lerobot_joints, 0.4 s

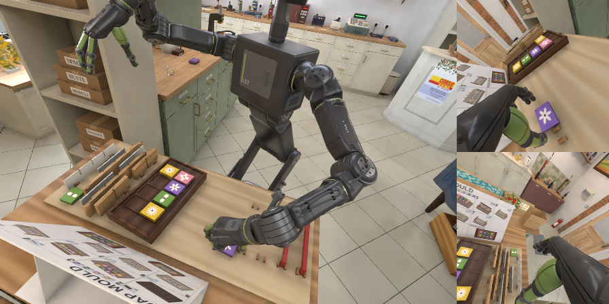R joints 101 22 -61 78 -118 102 -133, 579 -105 420, 0 0 -100, 100 0 0, 96, tips 15 -12 123, 21 106 124, 4 106 125, -13 107 122, -28 104 102. L joints 47 54 -45 74 97 -71 -63, 516 333 55, 0 0 -100, -39 92 0, 70, tips 15 -4 124, 24 -89 125, 7 -90 126, -10 -40 66, -21 -39 59. Torso joints 456. Base. Camera 763 527 647, -56 -53 -64, -74 67 10
{"right_j1.pos": 101.0, "right_j2.pos": 21.9, "right_j3.pos": -61.1, "right_j4.pos": 78.1, "right_j5.pos": -117.8, "right_j6.pos": 101.6, "right_j7.pos": -132.9, "right_grip.pos": 100, "right_thumb_x.pos": 14.9, "right_thumb_y.pos": -12.0, "right_thumb_z.pos": 123.1, "right_index_x.pos": 21.1, "right_index_y.pos": 105.6, "right_index_z.pos": 124.2, "right_middle_x.pos": 3.9, "right_middle_y.pos": 106.3, "right_middle_z.pos": 125.3, "right_ring_x.pos": -12.6, "right_ring_y.pos": 106.7, "right_ring_z.pos": 121.6, "right_little_x.pos": -28.2, "right_little_y.pos": 104.3, "right_little_z.pos": 102.2, "left_j1.pos": 46.6, "left_j2.pos": 54.0, "left_j3.pos": -44.8, "left_j4.pos": 74.0, "left_j5.pos": 97.4, "left_j6.pos": -70.9, "left_j7.pos": -62.7, "left_grip.pos": 73, "left_thumb_x.pos": 15.4, "left_thumb_y.pos": -4.4, "left_thumb_z.pos": 124.5, "left_index_x.pos": 24.3, "left_index_y.pos": -88.8, "left_index_z.pos": 125.4, "left_middle_x.pos": 6.7, "left_middle_y.pos": -89.6, "left_middle_z.pos": 125.6, "left_ring_x.pos": -9.8, "left_ring_y.pos": -40.1, "left_ring_z.pos": 65.9, "left_little_x.pos": -21.4, "left_little_y.pos": -39.2, "left_little_z.pos": 59.1, "t1.pos": 455.8, "forward.pos": 0.0, "left.pos": 0.0, "turn_left.pos": 0.0}

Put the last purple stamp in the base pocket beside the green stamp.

{"right_j1.pos": 101.0, "right_j2.pos": 21.9, "right_j3.pos": -61.1, "right_j4.pos": 78.2, "right_j5.pos": -117.8, "right_j6.pos": 101.7, "right_j7.pos": -132.9, "right_grip.pos": 100, "right_thumb_x.pos": 14.9, "right_thumb_y.pos": -12.0, "right_thumb_z.pos": 123.1, "right_index_x.pos": 21.1, "right_index_y.pos": 105.6, "right_index_z.pos": 124.3, "right_middle_x.pos": 3.9, "right_middle_y.pos": 106.3, "right_middle_z.pos": 125.3, "right_ring_x.pos": -12.6, "right_ring_y.pos": 106.7, "right_ring_z.pos": 121.6, "right_little_x.pos": -28.2, "right_little_y.pos": 104.3, "right_little_z.pos": 102.2, "left_j1.pos": 44.2, "left_j2.pos": 52.1, "left_j3.pos": -44.9, "left_j4.pos": 71.1, "left_j5.pos": 96.8, "left_j6.pos": -68.6, "left_j7.pos": -65.7, "left_grip.pos": 73, "left_thumb_x.pos": 15.4, "left_thumb_y.pos": -4.4, "left_thumb_z.pos": 124.5, "left_index_x.pos": 24.2, "left_index_y.pos": -89.0, "left_index_z.pos": 125.4, "left_middle_x.pos": 6.6, "left_middle_y.pos": -89.8, "left_middle_z.pos": 125.7, "left_ring_x.pos": -9.8, "left_ring_y.pos": -40.0, "left_ring_z.pos": 65.5, "left_little_x.pos": -20.9, "left_little_y.pos": -38.4, "left_little_z.pos": 58.6, "t1.pos": 455.8, "forward.pos": 0.1, "left.pos": 0.1, "turn_left.pos": 0.0}
